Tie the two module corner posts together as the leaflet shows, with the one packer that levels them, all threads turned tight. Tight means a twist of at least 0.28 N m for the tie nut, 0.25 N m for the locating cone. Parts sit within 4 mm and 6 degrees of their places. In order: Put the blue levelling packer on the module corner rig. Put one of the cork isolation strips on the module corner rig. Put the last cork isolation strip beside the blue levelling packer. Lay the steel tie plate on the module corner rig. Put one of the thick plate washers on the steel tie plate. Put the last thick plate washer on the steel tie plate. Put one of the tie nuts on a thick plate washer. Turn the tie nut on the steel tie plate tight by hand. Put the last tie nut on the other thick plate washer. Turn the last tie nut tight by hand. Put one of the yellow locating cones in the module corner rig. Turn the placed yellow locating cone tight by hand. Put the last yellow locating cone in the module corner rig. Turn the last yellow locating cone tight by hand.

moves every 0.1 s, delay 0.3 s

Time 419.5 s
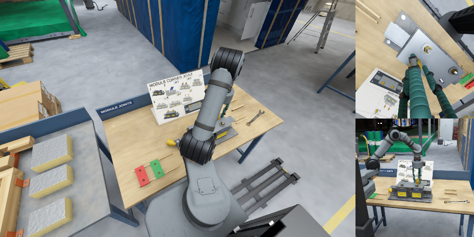C549 R560669403499600499532499405048e538560360

R498472502499495500500
R493468506498490501500
R488471512498485502500
R481475514498482502500
R476478511498482502500
R470482508498482502500
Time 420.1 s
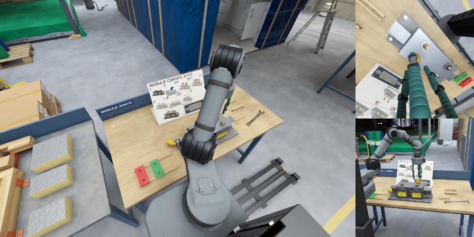C549 R558659404499600498539498408057e537557358

R467488505498482502500
R465494502498482502500
R464499499498482503500
R464503496498482503500
R465506494499482503500
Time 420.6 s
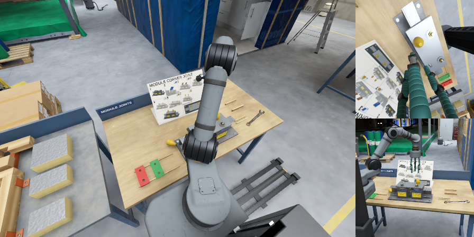C549 R544648410497600494567498426057e531556360

R466509493499483503500
R467511491498483502500
R467512490498482502500
R468514489498483503500
R470516488498483504500
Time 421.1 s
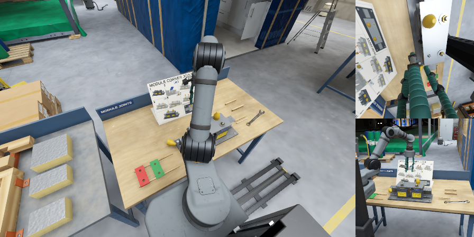C549 R523651407495599489590500456057e520556360

R472517488499482503500
R472518487499482503500
R472519485498483503500
R474520484498483504500
R476521484499483504500
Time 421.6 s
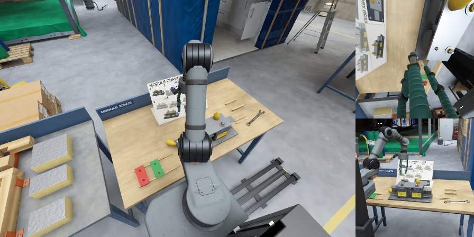C549 R508658401494599485599503485057e513556360

R479522484499483503500
R480523483499483503500
R481525481498483504500
R485526480498483504500
R489526480499483504500
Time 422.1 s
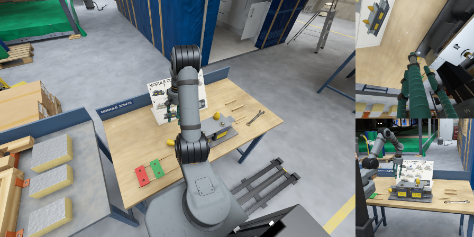C549 R493671392494598479597510522057e503560363

R493525480499484504500
R497523481499486504500
R501520484499488503500
R502515489499491502500
R502511493499494501500
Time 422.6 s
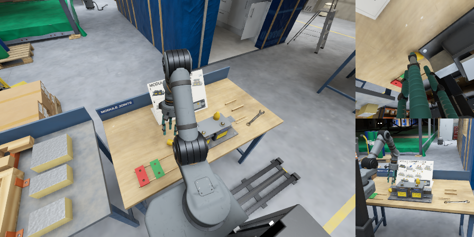C549 R487684382495597475586517548057e498564367

R502506497500497501500
R501502499
hold
hold
R500501500
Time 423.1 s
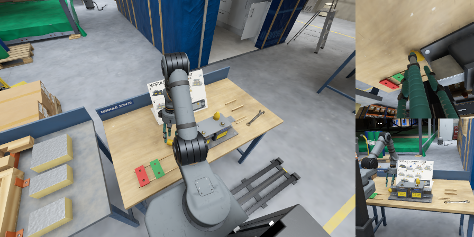C549 R487692376495596473577521561057e498568370

R501503500
R502505500
R502506500499500500500
R502505500
R502505500
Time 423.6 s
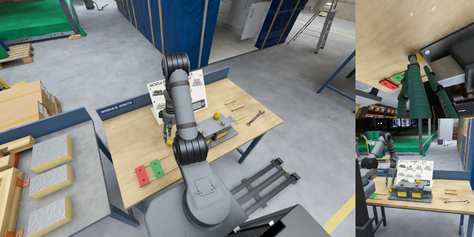C549 R487693376495596473577521561057e497568370

R502505499
R502505499500501500500
R502505500
R502505500
R502505499
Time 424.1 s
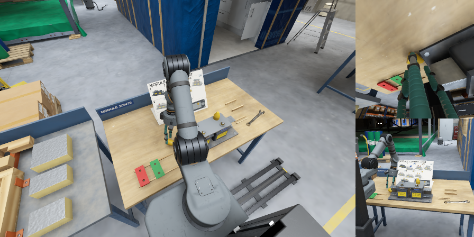C549 R489696376495596472577522560057e498571373

R502506499
R501506500
R500505500
R500505500
R500506500
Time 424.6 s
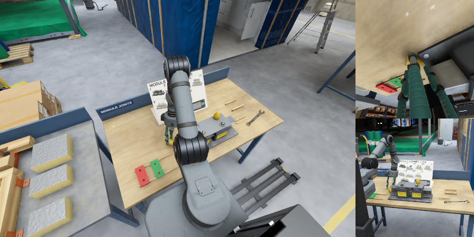C549 R490699376495596472577522560057e499573374

R500506500
R500505500
R500504500
R500503500
hold
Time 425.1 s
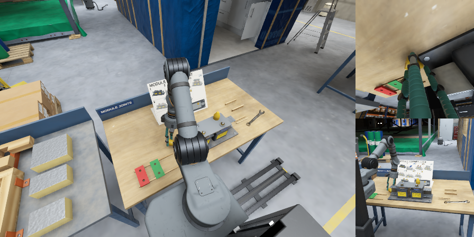C549 R490702376495596472577522560057e498576376

hold
R500500500500500500479
hold
hold
hold
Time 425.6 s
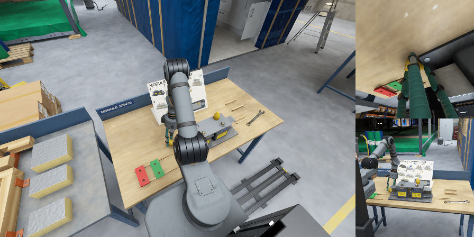C549 R490703376495596472577522560057e498576376

hold
hold
hold
hold
hold
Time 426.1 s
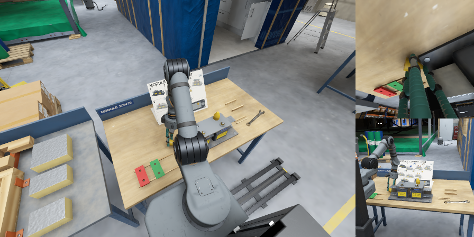C549 R490703376495596472577522560047e498576376

hold
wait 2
R500487507500497498500
R501475515501493495500
R503467521501489492500
R504463525500487490500
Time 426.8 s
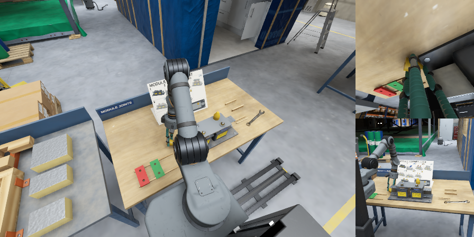C549 R490703376495596472577522560046e498576376

R507462526499487488500
R510464524498488487500
R511466520498489486500
R512468515498490485500
R514471512497491484500
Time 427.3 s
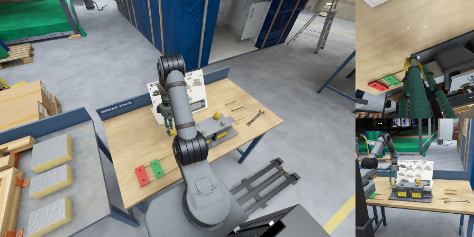C549 R492686387515595473566511574046e493570370

R515473509497492484500
R516476506497493483500
R517478504498494482500
R518481502499494482500
R518483500499494482500
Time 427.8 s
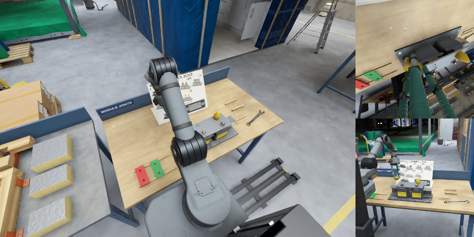C549 R499669395544585473554499584046e486572370

R519485497499495482500
R519488495500496482500
R519491494501496483500
R518494493502496483500
R517496493502496482500
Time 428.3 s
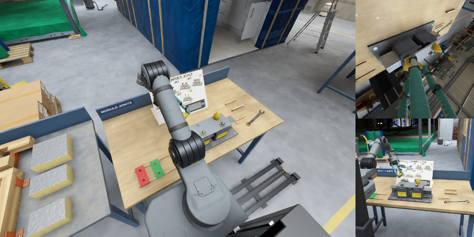C549 R510659395574563478541484590046e477577369

R516498492502497482500
R515500491503497483500
R515501491504496483500
R513502492505496484500
R512503492505497485500
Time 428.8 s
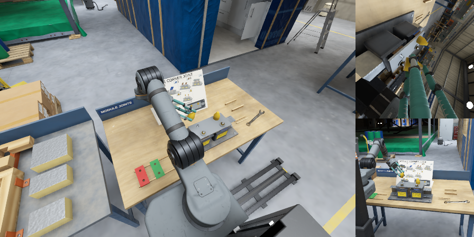C549 R520656392592536486526469591046e471584370

R510503493504497487500
R508503494504497489500
R505504495503498492500
R502505497502499494500
R501503499
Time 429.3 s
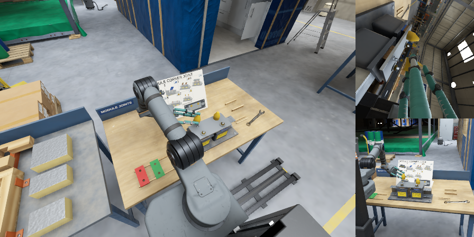C549 R526658388599511494510457589046e467595372

hold
hold
hold
R500500500
hold
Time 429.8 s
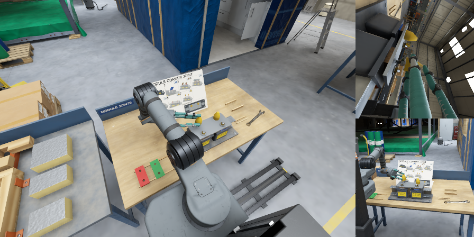C549 R527660387600502497504453588046e465602373

R500500499501500499500
R499501498502500498500
R499503499
R499505500
R500505500500500499500
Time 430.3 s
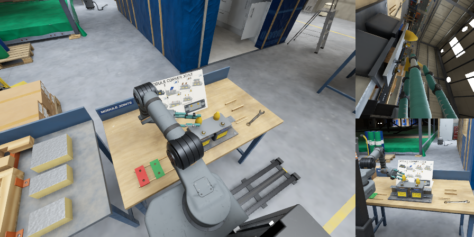C549 R527660387600502497504452588046e465602373

R500505500
R500505500500500500500
R500504500
R500504500
R500504500
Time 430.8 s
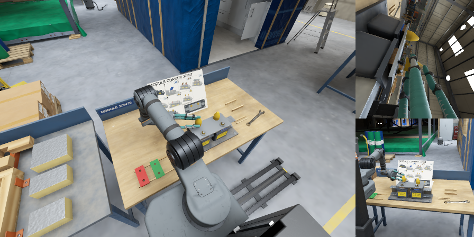C549 R527663386600500496503451587046e465606373

R500504500
R500504500
R500504500
R500504500
R500504500
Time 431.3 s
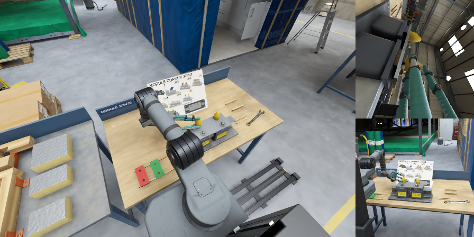C549 R527665386600500496503451587046e465608373

R500500500500500500500
R500500500499500501500
hold
hold
hold
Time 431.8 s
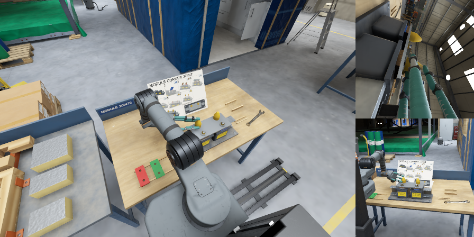C549 R527666387600499497502450587046e464610374

hold
R501500500500500501516
R501500501499500501500
hold
hold
hold
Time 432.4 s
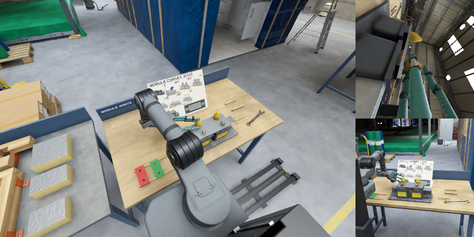C549 R527666386600499497503451587051e465610374

hold
R501500500500500506500
R501499499500500511500
R502499499501501515500
R502499499501501517500
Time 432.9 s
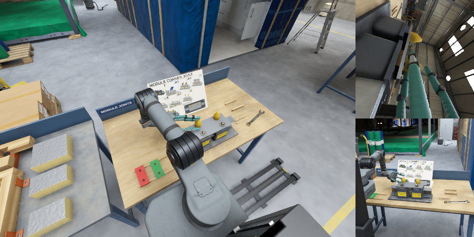C549 R527666387600501497503451587062e465610374

R502499499500500518500
R502499499500500518500
R502499499500501517500
R502499499501501517500
R501500500501501518500
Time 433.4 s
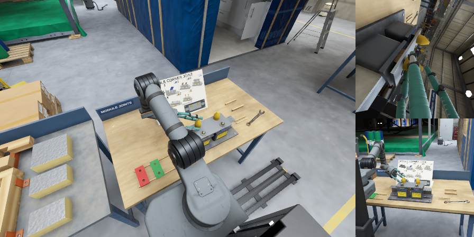C549 R528666386595530497517454587062e469590371

R501500500500500518500
R501500500500500517500
R501500500500501517500
R501501500500501518500
R502501499500500518500
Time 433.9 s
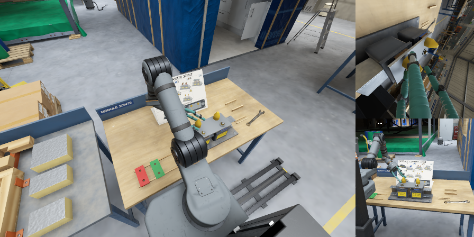C549 R529666386580560498532461586062e481569365

R501501499500500518500
R500501500500501517500
R500501500501501517500
R499502500501500518500
R499502500500500518500
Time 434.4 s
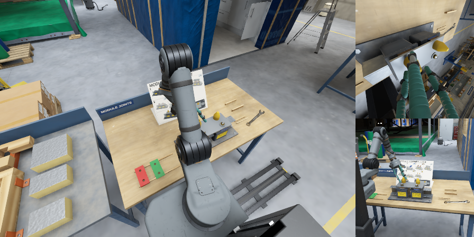C549 R530666386556583498543473586062e498556357

R500502500500500518500
R499502501500500517500
R499502500500500517500
R499502500500500516500
R499502500501500513500
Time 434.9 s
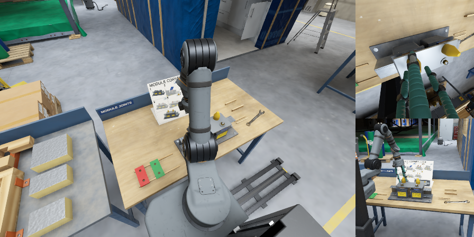C549 R529667386526597499550487586062e513549350

R499502500500500511500
R498502499500500508500
R499501500500500505500
hold
hold
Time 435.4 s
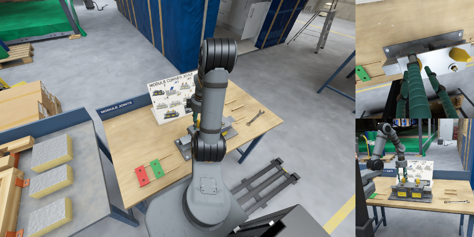C549 R529668386502600500552499586062e526548348

R500500499
R500500499500500500486
R501499500
R501498501500497500500
R501498501500480499500
R501500500500462499500
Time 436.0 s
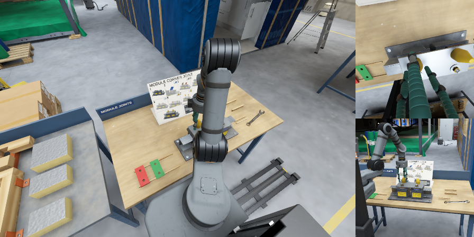C549 R528668386499600500552501586062e528548348

R500500500500454500500
R500500500500453500500
R500500500500453500500
R500500500500453500500
R500500500500453500500
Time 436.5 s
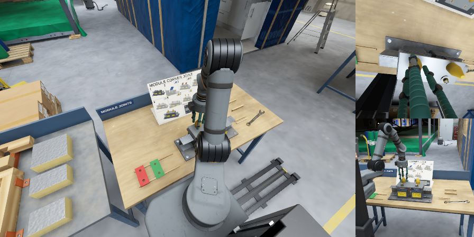C549 R529667386499600500506500600048e530548348

R500500500500456499500
R500500500501473500500
R500500500500491500500
R500500500500499500500
hold
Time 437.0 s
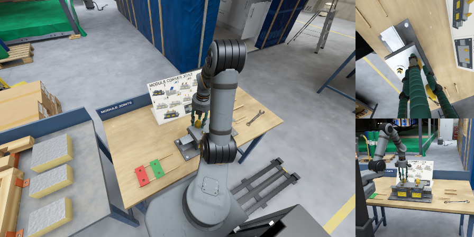C549 R529667386500600499424501564048e532549347

hold
R500500500500523500482
R500500500500546501500
R500500500500554501500
R500500500499555500500
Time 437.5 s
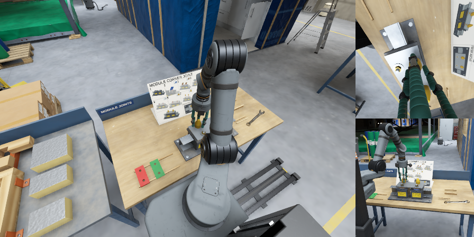C549 R529668386500600499424500566048e532549347

R500500500499555500500
R500500500500555501500
R500500500500554501500
R500500500500554501500
R500500500500555501500
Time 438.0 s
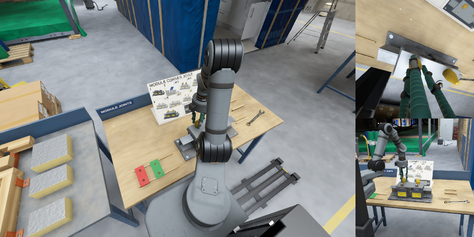C549 R529668387499600500507500600039e530548348

R500500500500554501500
R500500500500554501500
R500500500500555502500
R500500500500555502500
R500500500501555501500
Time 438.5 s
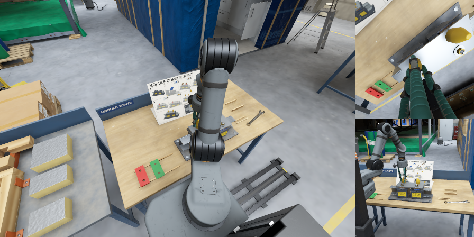C549 R529668387500600500589500545038e526548348

R500500500501554501500
R500500500501554501500
R500500500501554501500
R500500500501555501500
R500500500501555501500
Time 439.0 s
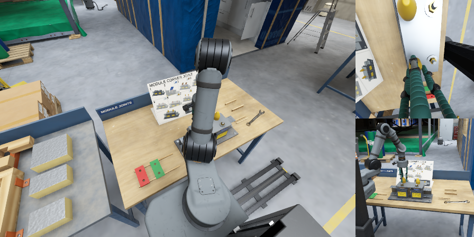C549 R529668387500600500578500437038e522549348

R500500500501554501500
R500500500501554501500
R500500500501554501500
R500500500501555501500
R500500500501555501500
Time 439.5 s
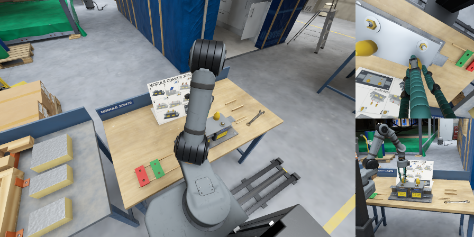C549 R529668386501600500485500401039e518550348

R500500500501554501500
R500500500501551501500
R500500500501532501500
hold
hold
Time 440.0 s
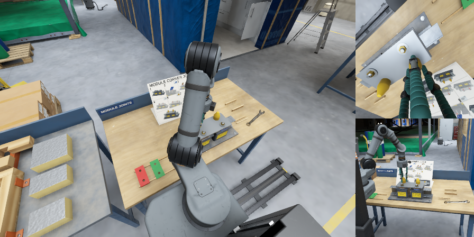C549 R529668386501600499412500453038e516551348

R500500500501500500500
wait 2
R500500500501478500510
R500500500501456500508
R500500500501449500500
R500500501501448500500
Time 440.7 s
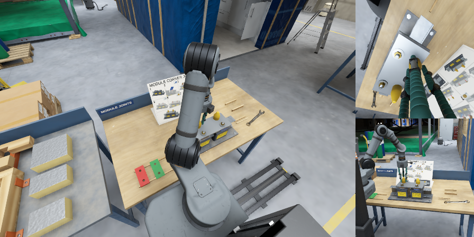C549 R529668386501600499402500480038e515551348

R500500500500448500500
R500500500500449500500
R500500500500449500500
R500500500500448500500
R500500500500448500500
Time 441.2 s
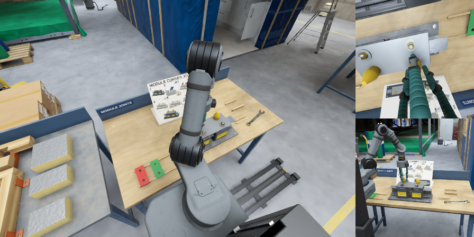C549 R529668387500600500457500410047e517550348

R500500500500449500500
R500500500500449500500
R500500500500449500500
R500500500500449500500
R500500500500449500500
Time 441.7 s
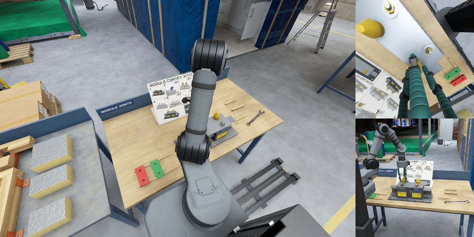C549 R529668387500600501559501419047e521549348

R500500500500448500500
R500500500500448500500
R500500500500449500500
R500500500500449500500
R500500499500449500500
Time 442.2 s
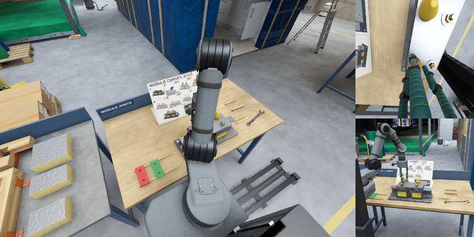C549 R529668387499600500600501505047e524548348

R500500499500449500500
R500500500500449500500
R500500500500449500500
R501500500500448500500
R501500500501448500500
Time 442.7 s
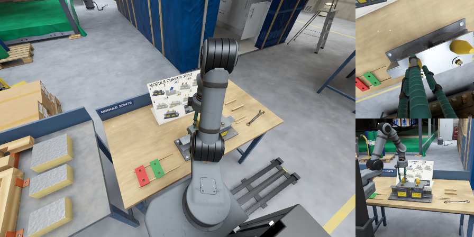C549 R529668386499600500560501580047e527548348

R500500501501449500500
R500500500500449499500
R500500500500449499500
R500500500500452500500
R500500500500470500500
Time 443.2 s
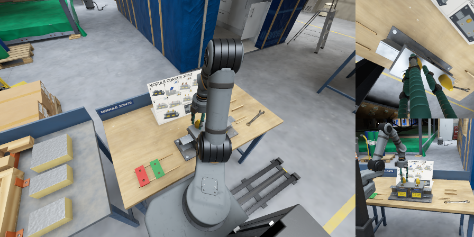C549 R529668387499600500466500594047e530548348

R500500500500490500500
hold
hold
R500500500500523501483
R500500500500546501500
